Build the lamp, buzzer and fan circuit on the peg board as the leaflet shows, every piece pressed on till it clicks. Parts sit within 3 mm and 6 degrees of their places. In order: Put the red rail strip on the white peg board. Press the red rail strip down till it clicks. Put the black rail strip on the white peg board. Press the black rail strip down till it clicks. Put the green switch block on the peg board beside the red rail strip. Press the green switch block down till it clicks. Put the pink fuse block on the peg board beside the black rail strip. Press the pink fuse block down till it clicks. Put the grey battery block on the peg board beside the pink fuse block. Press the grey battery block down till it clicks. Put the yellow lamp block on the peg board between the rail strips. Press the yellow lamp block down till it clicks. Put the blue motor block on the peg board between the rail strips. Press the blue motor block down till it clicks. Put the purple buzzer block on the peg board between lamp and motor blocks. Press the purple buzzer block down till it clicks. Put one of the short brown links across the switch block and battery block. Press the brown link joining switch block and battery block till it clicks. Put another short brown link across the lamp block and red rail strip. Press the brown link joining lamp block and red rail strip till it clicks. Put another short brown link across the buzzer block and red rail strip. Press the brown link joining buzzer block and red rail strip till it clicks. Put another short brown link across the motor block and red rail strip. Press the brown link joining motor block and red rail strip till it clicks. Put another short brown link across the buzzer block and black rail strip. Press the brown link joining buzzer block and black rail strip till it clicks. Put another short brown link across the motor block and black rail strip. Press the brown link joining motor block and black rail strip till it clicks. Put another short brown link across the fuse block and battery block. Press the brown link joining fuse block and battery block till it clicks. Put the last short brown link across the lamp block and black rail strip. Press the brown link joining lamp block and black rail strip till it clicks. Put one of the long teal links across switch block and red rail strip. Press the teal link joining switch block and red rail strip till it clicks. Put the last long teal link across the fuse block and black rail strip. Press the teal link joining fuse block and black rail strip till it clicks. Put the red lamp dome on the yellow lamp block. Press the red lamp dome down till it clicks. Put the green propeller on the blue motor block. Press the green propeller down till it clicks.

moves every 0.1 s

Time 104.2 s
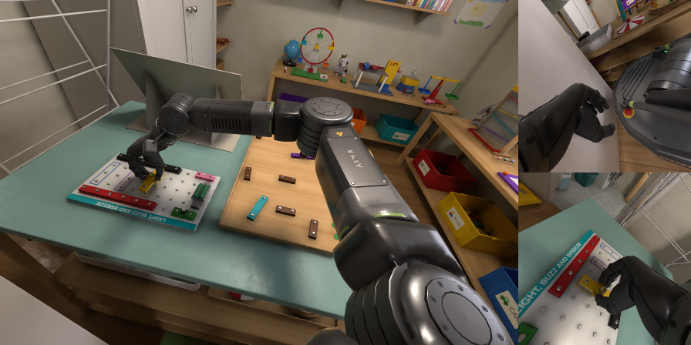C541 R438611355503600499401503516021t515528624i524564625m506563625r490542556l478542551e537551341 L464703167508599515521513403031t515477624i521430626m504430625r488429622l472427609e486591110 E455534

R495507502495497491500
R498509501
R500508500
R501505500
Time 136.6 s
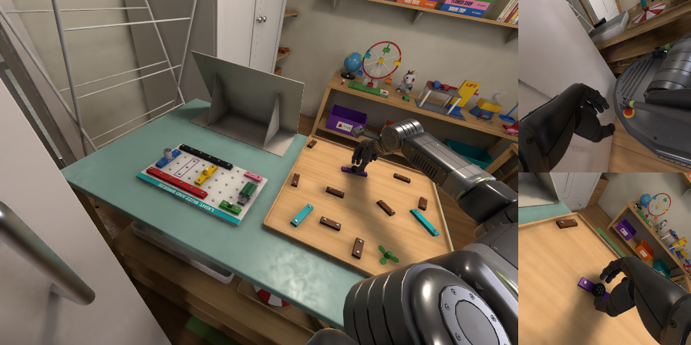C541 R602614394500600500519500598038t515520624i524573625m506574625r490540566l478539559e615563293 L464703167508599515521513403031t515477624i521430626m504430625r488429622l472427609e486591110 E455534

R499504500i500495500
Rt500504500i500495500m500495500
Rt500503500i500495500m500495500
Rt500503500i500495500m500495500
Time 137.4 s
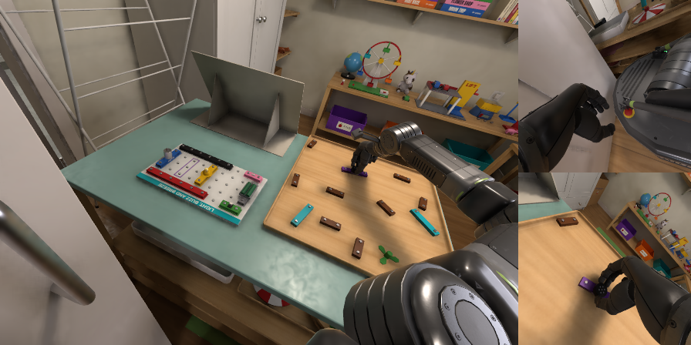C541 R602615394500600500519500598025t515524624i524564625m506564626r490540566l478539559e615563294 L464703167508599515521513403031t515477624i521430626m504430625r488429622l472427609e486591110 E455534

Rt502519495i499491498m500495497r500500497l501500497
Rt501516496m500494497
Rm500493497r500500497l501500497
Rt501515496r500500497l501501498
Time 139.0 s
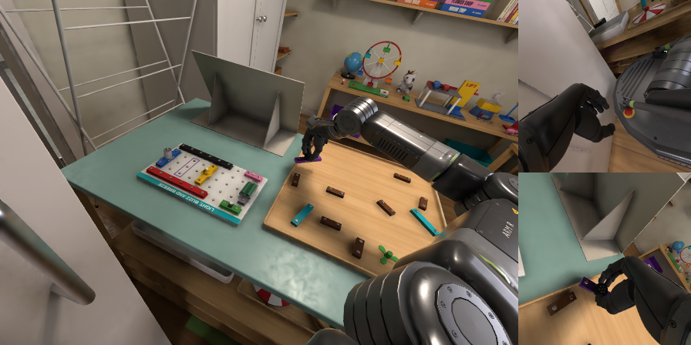C541 R554603388501600500475500597021t515527624i523563625m506564625r490543556l478542551e609559306 L464702167508599515521513403031t515477624i521430626m504430625r488429622l472427609e486590110 E455534

R432499492500482500500
R432499492500483500500
R431499492500482500500
R431499492500482500500
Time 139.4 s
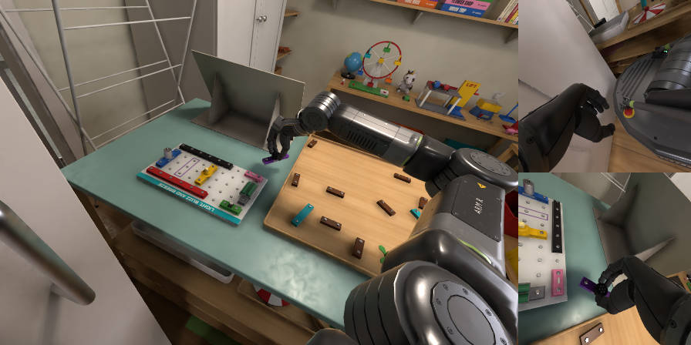C541 R522603384500600500448500586021t515527624i523563625m506564625r490543556l478542551e599556318 L464702167508599515521513403031t515477624i521430626m504430625r488429622l472427609e486590110 E455534

R432499492500483500500
R432500492500482501500e462491529
R432499492500482501500e460489526
R433498492500482500500
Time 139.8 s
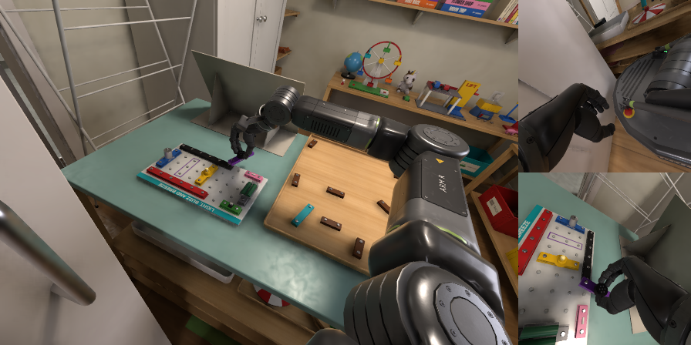C541 R495603380500600500428500570021t515527624i523563625m506564625r490543556l478542551e583552330 L464702167508599515521513403031t515477624i521430626m504430625r488429622l472427609e486590110 E455534

R433500492500481500500
R435500492500478501500
R439502493500480501500
R447504494500487500500
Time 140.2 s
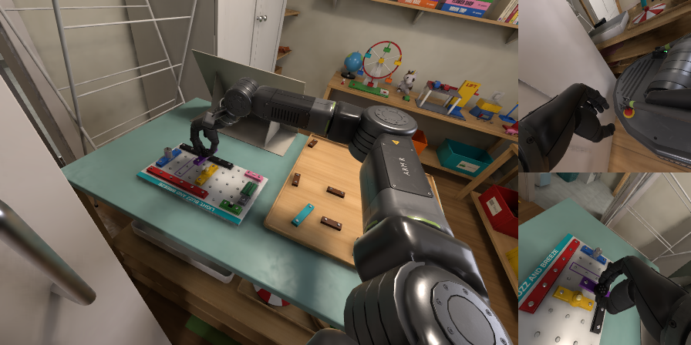C541 R469603377500600499411500546021t515527624i523563625m506564625r490543556l478542551e563551338 L465702167508599515521513403031t515477624i521430626m504430625r488429622l472427609e487590110 E455534

R460508495501494500500
R477512497e481502503
R492511499e493500501
R498506500
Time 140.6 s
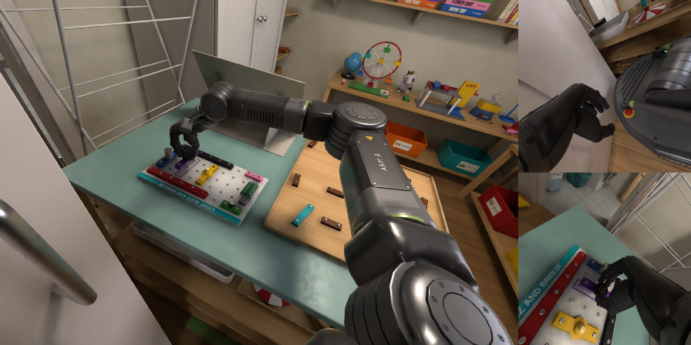C541 R458607376500600500409500542021t515527624i523563625m506564625r490543556l478542551e553551340 L465702167508599515521513403031t515477624i521430626m504430625r488429622l472427609e487590110 E455534

hold
hold
hold
R500501499499500501500
R500504498499500502500
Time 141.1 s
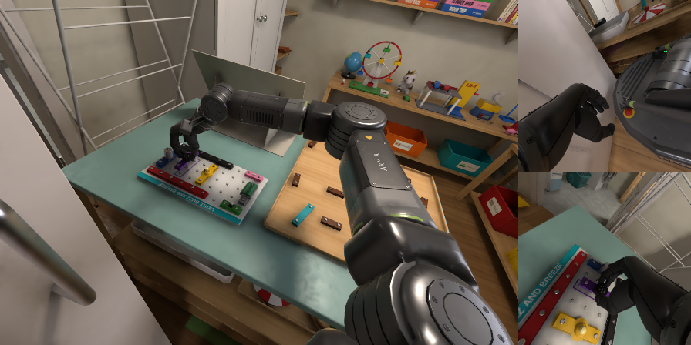C541 R457608376500600500409500542021t515527624i523563625m506564625r490543556l478542551e553552340 L465702167508599515521513403031t515477624i521430626m504430625r488429622l472427609e487590110 E455534

R499507499
R499509499
R499508500
R499505500
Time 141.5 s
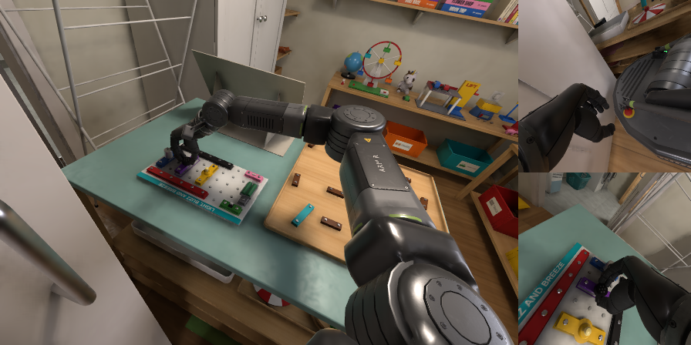C541 R457611375498600499409499542021t515527624i523563625m506564625r490543556l478542551e553553340 L465702167508599515521513403031t515477624i521430626m504430625r488429622l472427609e487590110 E455534

R499504500
R500504500
R500504500
R500505500
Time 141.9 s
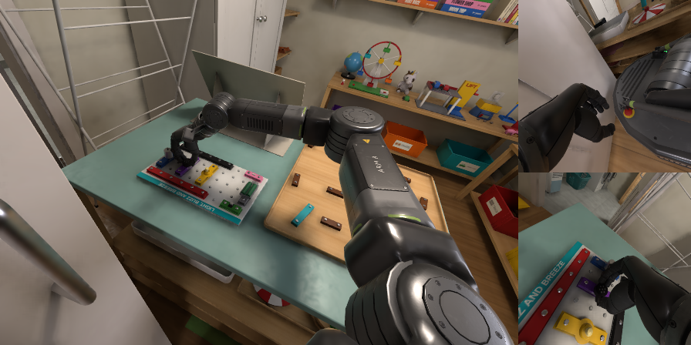C541 R457613375498600499409499542021t515527624i523563625m506564625r490543556l478542551e553554340 L465702167508599515521513403031t515477624i521430626m504430625r488429622l472427609e487590110 E455534

hold
hold
R499504500500500499500t504533487i498481493m500485494r500500501
R499505500500500498500t506545477i497475489m499479490
R499506500t506546476i496475488m499479489
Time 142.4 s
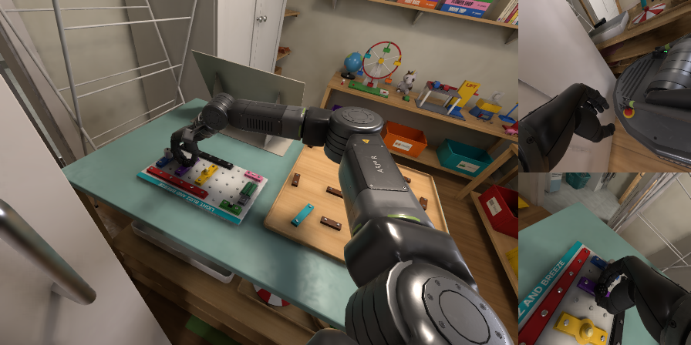C541 R457613376498600500409499542021t515527624i524562625m506563625r490543556l478542551e552554340 L464702167508599515521513403031t515477624i521430626m504430625r488429622l472427609e486590110 E455534

R499507500t507547475i493475489m501478489
R499509501i491479490r500500499
R499512502t509546475m506479489
R499513502
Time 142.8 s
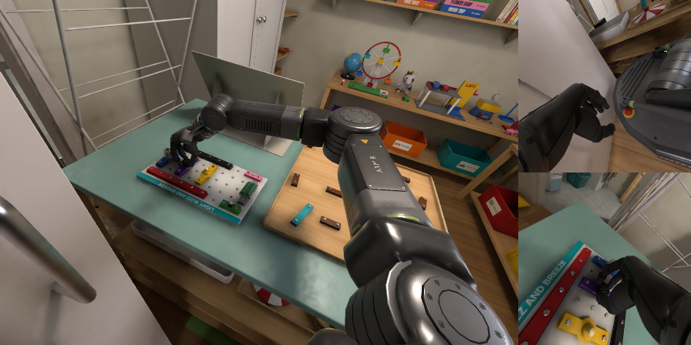C541 R457613376499600500409499542015t513529623i529556624m499561624r490543556l478542551e552554341 L464703168508598515521513403031t515477624i521430626m504430625r488429622l472427609e486591111 E455534

R499515502500500499500t508546475i491482492
hold
hold
Ri494478489
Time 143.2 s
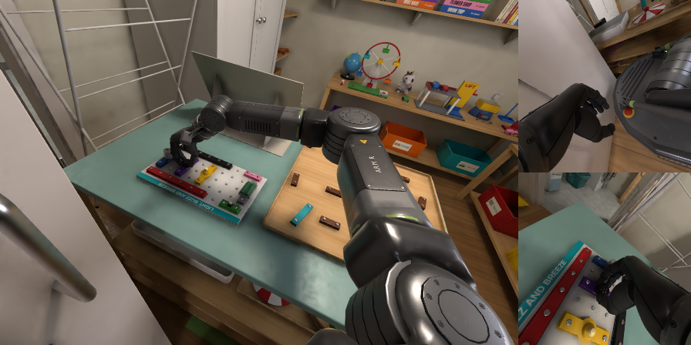C541 R456614376499600501409499542018t513529623i524560625m503563625r490543556l478542551e551555341 L464703168508598515521513403031t515477624i521430626m504430625r488429622l472427609e486591111 E455534

hold
hold
R499507500t502526491i492489496m501488495
R499500500t498500500i496500500m499500500
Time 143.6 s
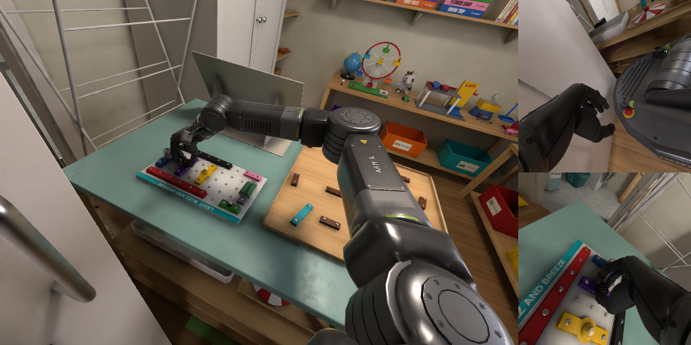C541 R457614376499600500409499542016t515528624i530557624m504563625r490543556l478542551e551554341 L464703168508598515521513403031t515477624i521430626m504430625r488429622l472427609e486591111 E455534

R499499500t498499500i498503501m499501500
R500498501t499499499i499502500m500502500
Rt500500499i499503500m500503500
R500497500t500499499i499503500m500503500
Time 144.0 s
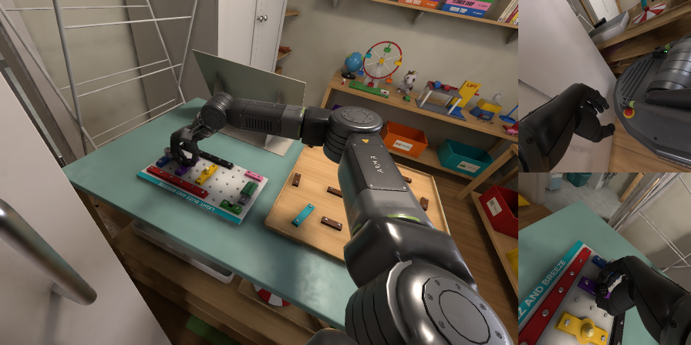C541 R457613375500600500409500542023t513525624i528560625m503565625r490543556l478542551e553554340 L465702167508599515521513403031t515477624i521430626m504430625r488429622l472427609e487590110 E455534

R499496500t501494500i500511500m501508500r500499504l500499503
R500495500t502501501i496502500m504498500r500497510l501497509
R502488501t502504501i496501500
R509481502t501505501i497500500m502496500
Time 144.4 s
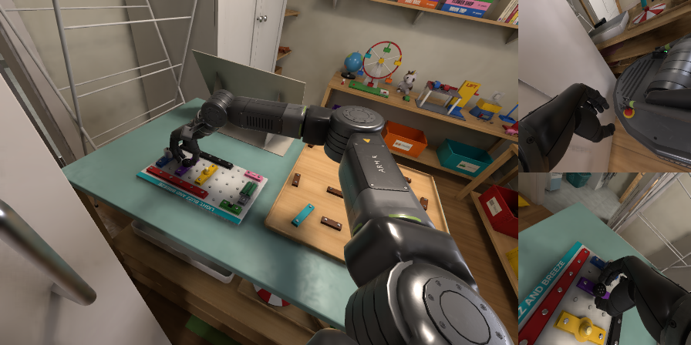C541 R458611375500600500409500542030t514523624i525567625m505568625r490541563l479539556e553553340 L465702167508599515521513403031t515477624i521430626m504430625r488429622l472427609e487590110 E455534

R527478505t500505500m500495500e525491495
R548482508500502500500t500505500m500495500e540492491
R561488511500509500500t500505500i500501500
R566493512500516501500t500504500i500501500m500495500
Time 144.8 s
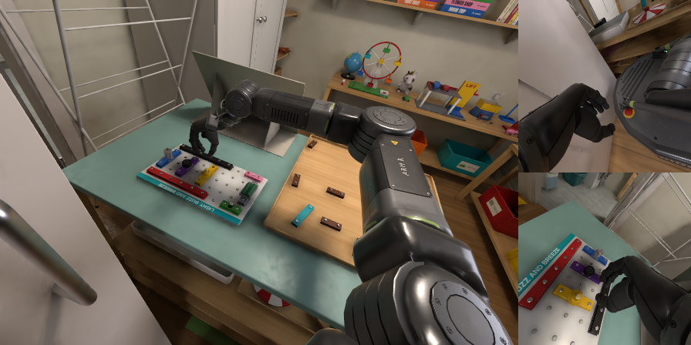C541 R475603379499600500412499547019t515530624i524568625m506561625r490540566l479539560e568551337 L464703167508599515521513403031t515477624i521430626m504430625r488429622l472427609e487591110 E455534

R565496512502518503500t500504500m500495500
R566498512503518504500t500504500i500501500m500495500
R566499511503515504500t500504500i500501500m500495500
R566500511504514504500t500504500m500495500
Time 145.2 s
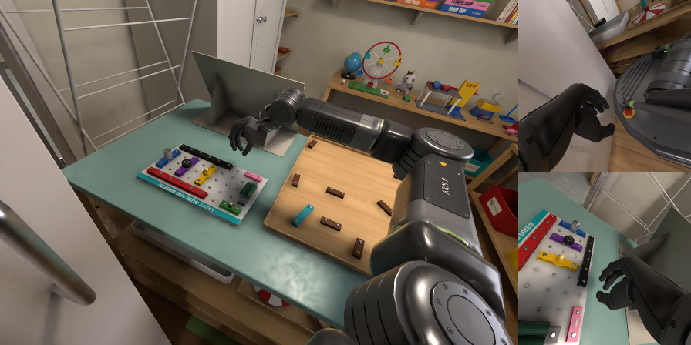C541 R498602383495600504424494565013t515534624i524569625m506556625r490540566l479539560e589554326 L464703167508599515521513403031t515477624i521430626m504430625r488429622l472427609e486591110 E455534

R567499511505514504500t500504500i500501500m500495500
R566499511505514504500t500504500
R565499514505515504500t500504500i500501500e532510466
R563500518504516503500t500504500e524510470
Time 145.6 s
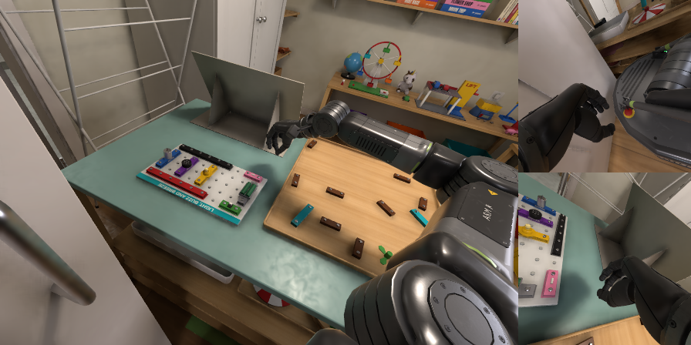C541 R529602389490599514442483579006t515539624i524570625m506551625r490540566l479539560e605557310 L464703167508599515521513403031t515477624i521430626m504430625r488429622l472427609e486591110 E455534

R561500524503516502500t501507497i500497500m499496498e516507478
R558500530502515501500t503526488i499487497m498487493r500500498l500501498e508503488
R552500538501513500500t499502500i500497500m500499500r500500501l500501500
R545501547500512499500t498498502i500498501m500501501r500500501
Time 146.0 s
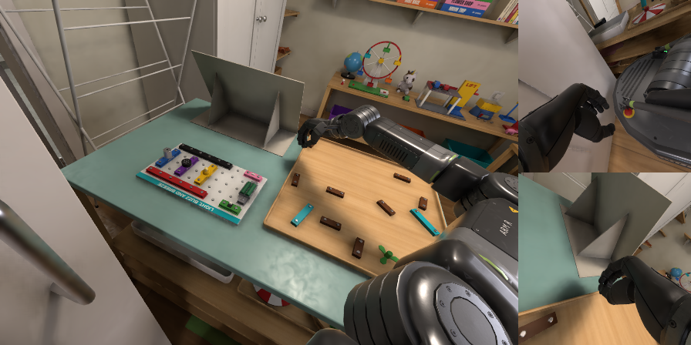C541 R554602401491598518460479589000t519549622i523562624m508548624r490540565l479539559e609559305 L464702167508599515521513403031t515477624i521430626m504430625r488429622l472427609e486590110 E455534

R534500554501512499500i500500502m499502501l500500501
R524502555501512499500t497497501
R517503551500511499500i500495500
R513505545500509499500i500494500
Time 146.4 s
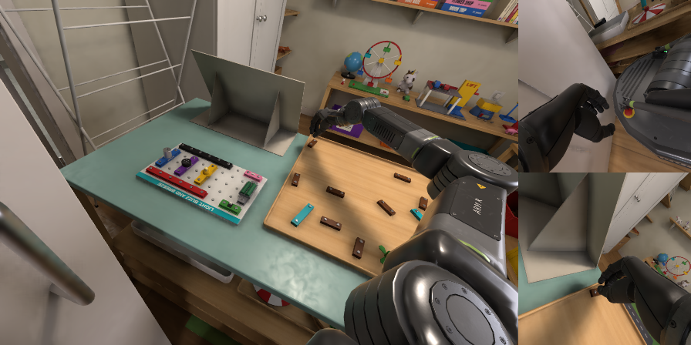C541 R567603423494598519476480595000t518546624i523562626m506549625r490540566l479539560e599556317 L464702167508599515521513403031t515477624i521430626m504430625r488429622l472427609e486590110 E455534

R508508531501506500500i500494500
R504509518i500494500
R501506508i500494500
R499502503500500499500t498499500i500494499
